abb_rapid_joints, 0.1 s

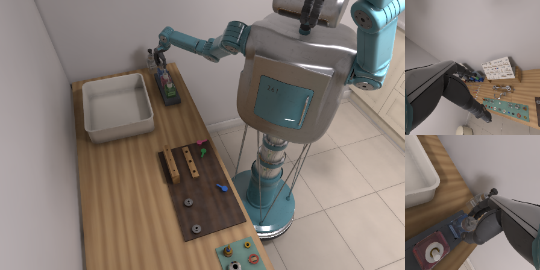R joints -35 29 93 64 26 -70 23, -151 -754 122, 7 18 -98, -37 -91 -19, 41, tips 16 19 124, 24 75 125, 6 75 125. L joints 152 -8 -61 21 68 -110 28, 415 60 867, 19 0 -98, -98 0 -19, 96, tips 15 12 123, 21 -106 124, 4 -106 125. Torso joints 436. Base. Camera 1007 134 1133, -59 -31 -75, -47 88 0
T_ROB_R: MoveAbsJ [-35.3,28.5,93.0,64.0,26.5,-69.8,22.8], vmax, fine, tool0;
T_ROB_R: g_MoveTo 41.3;
T_ROB_R: Set_thumb [15.7,18.7,124.4];
T_ROB_R: Set_index [23.9,74.9,125.3];
T_ROB_R: Set_middle [6.1,75.0,125.3];
T_ROB_L: MoveAbsJ [152.2,-8.0,-60.6,20.6,67.7,-110.5,27.6], vmax, fine, tool0;
T_ROB_L: g_MoveTo 96.0;
T_ROB_L: Set_thumb [15.2,12.0,123.1];
T_ROB_L: Set_index [21.2,-105.7,124.2];
T_ROB_L: Set_middle [4.1,-106.2,125.3];
Set_torso [436.0];
Set_base [0.0,0.0,0.0];

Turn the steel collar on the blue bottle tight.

T_ROB_R: MoveAbsJ [-40.3,29.5,93.4,57.9,45.6,-64.2,-10.5], vmax, fine, tool0;
T_ROB_R: g_MoveTo 40.9;
T_ROB_R: Set_thumb [15.9,18.8,124.4];
T_ROB_R: Set_index [23.8,74.9,125.3];
T_ROB_L: MoveAbsJ [152.2,-8.1,-60.6,20.4,67.6,-110.4,27.5], vmax, fine, tool0;
